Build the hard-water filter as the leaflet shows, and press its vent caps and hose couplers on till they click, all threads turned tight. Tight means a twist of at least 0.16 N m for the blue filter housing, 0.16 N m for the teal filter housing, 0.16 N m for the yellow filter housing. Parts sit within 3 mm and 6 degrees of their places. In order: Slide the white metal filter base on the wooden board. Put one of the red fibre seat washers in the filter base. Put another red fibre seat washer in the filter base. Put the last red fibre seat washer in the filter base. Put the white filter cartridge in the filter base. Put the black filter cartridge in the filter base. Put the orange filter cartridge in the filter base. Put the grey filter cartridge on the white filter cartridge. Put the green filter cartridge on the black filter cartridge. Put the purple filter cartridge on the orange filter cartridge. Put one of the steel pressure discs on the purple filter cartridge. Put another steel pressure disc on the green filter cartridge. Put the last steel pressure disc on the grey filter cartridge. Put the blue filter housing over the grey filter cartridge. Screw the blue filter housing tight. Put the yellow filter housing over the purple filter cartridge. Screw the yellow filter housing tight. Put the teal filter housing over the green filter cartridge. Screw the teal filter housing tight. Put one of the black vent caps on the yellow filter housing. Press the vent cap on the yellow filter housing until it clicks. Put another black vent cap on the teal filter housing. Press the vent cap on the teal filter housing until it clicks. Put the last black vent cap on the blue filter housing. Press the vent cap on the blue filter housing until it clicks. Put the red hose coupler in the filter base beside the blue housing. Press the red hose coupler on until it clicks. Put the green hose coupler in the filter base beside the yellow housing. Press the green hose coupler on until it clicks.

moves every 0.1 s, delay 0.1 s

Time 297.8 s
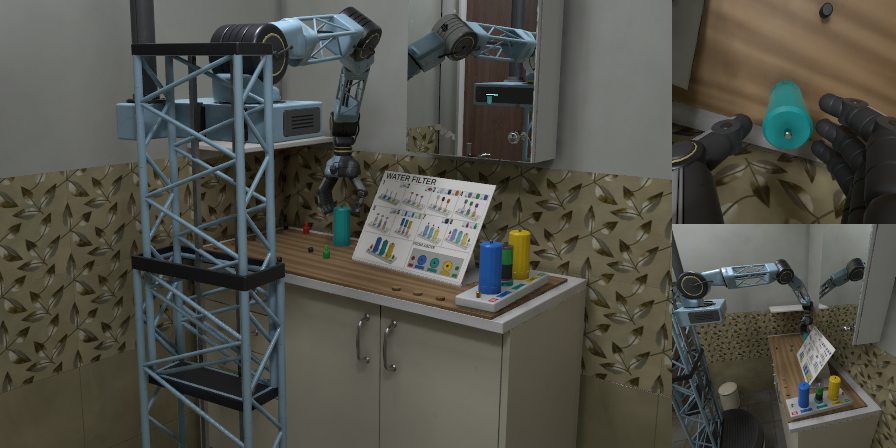C511 R509618911500600500409500541072t500452676i530546678m500547678r470546678e515481818

Rt500507500i500493500m500493500r500493500
R500501500t500510500i500490500m500490500r500490500
Rt500511500i500489500m500489500r500489500
Rt500507500i500495500m500494500r500495500
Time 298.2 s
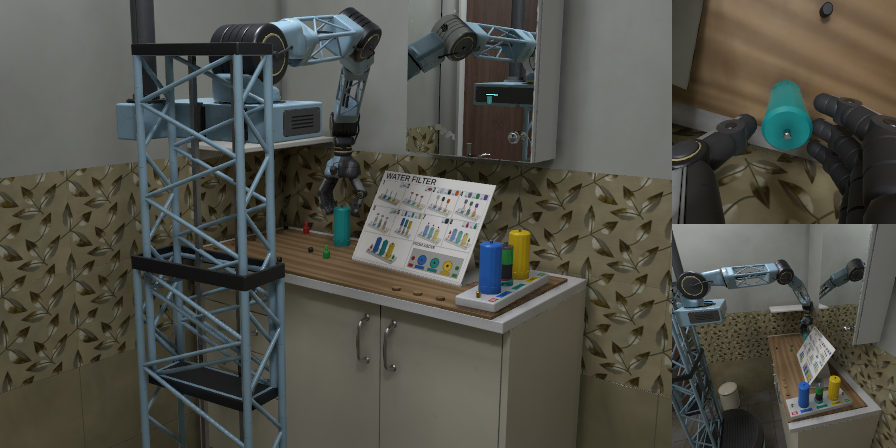C511 R509619911500600500409500541058t500459676i530538678m500540678r470538678e515481818

Rt500505499m500497499
Rt500510497i500496499m500494498r500496499
Rt500517495i500493498m500489497r500493498
Ri500493498r500493498
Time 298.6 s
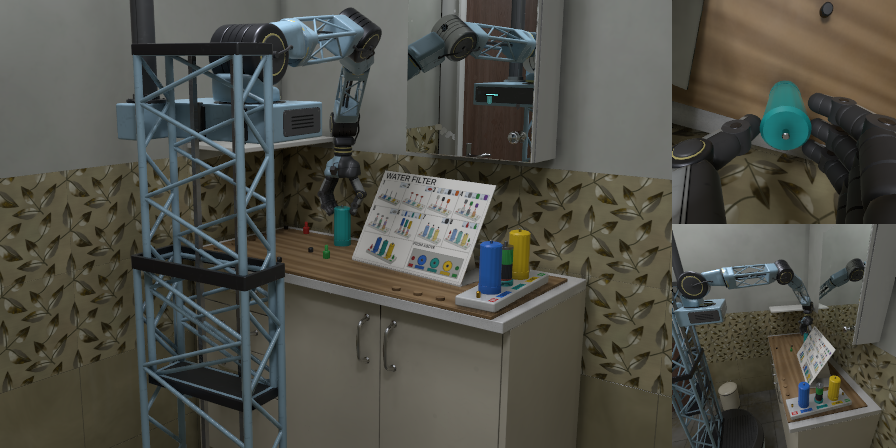C511 R509619911500600500409500541051t500464675i530533678m500538678r470533677e515482818

Rt500516496i500493499m500484497r500493499
Rt500514497m500481497
Rt500514497i500495500m500479496r500496500
Rt500515496i500495499m500477495
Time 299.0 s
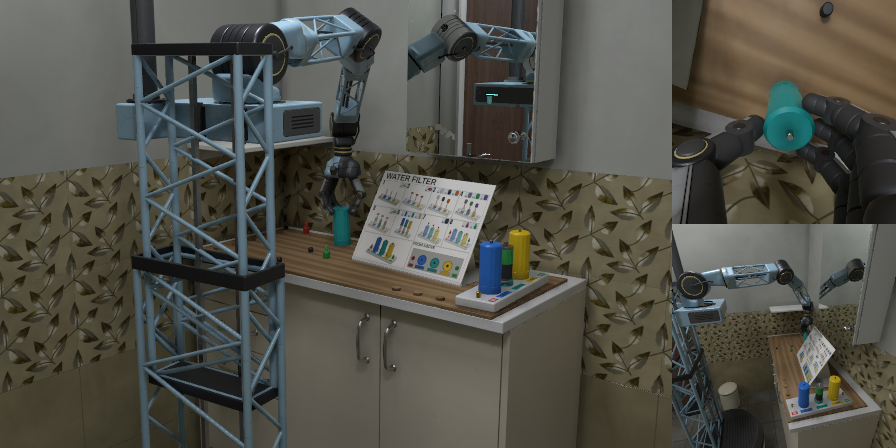C511 R509619911500600500409500541050t500468675i530527677m500541679r470526676e515482818

Rm500478496r500497500
R500499499
R500493497
R501486492
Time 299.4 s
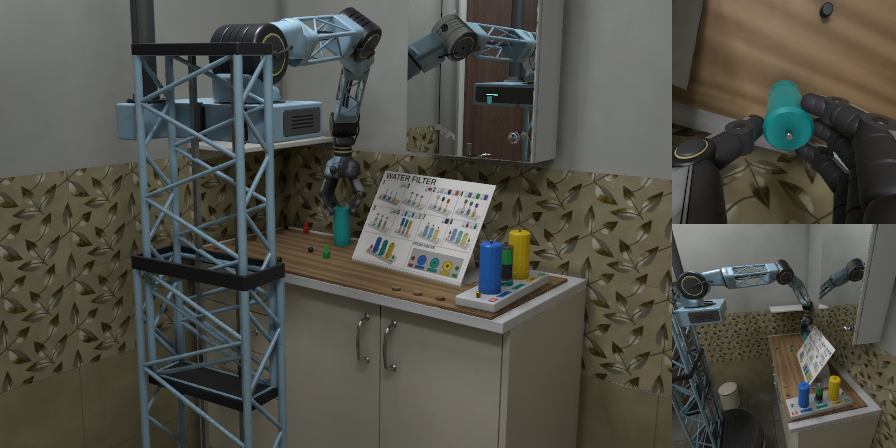C511 R509619911500600500409500541049t500467675i530526677m500540679r470525677e515481818

R502479481500500501500
R503475470
R505473460
R505472453499500501500
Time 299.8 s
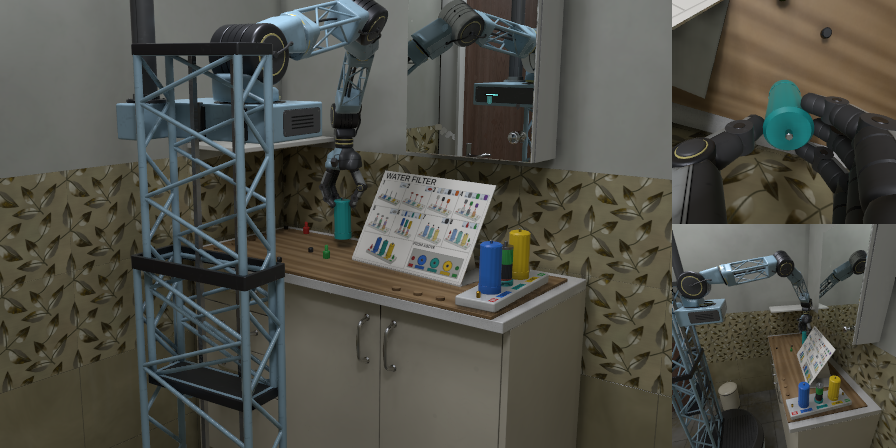C511 R509610902499600500409499541049t500467675i530526677m500540679r470525677e519470813

R505473450498500502500e521458470
R506474449
R507476449499499502500
R508476449
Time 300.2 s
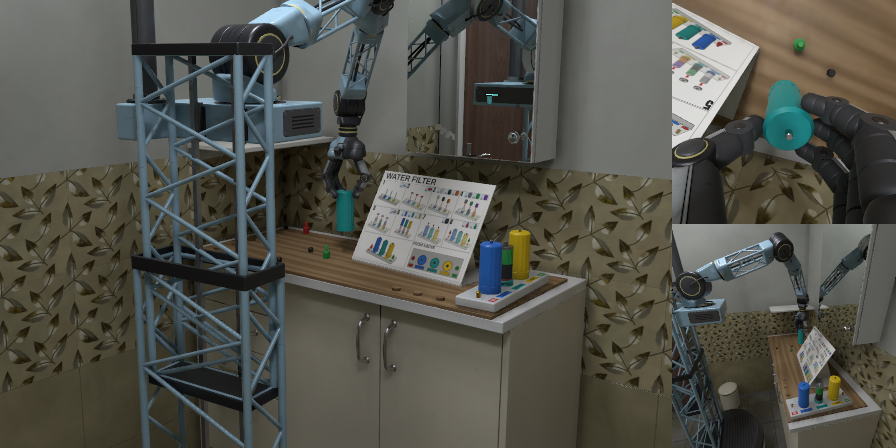C511 R512599881498600500409498540049t500467675i530526677m500540679r470525677e526451802

R513479449498500501500
R521482451
R530487454
R536491457499500501500e523486463
